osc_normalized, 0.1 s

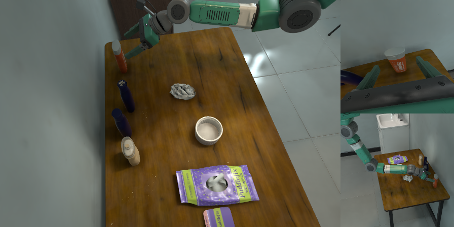R 553 -370 125, 79 -30 -53, -36 -93 0, 97. Base. Camera 674 216 652, -20 -43 -88, -88 47 -3

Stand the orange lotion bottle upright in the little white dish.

[0.059, -0.020, -0.077, 0.000, 0.000, 0.000, -0.76, 0.000, 0.000, 0.000]
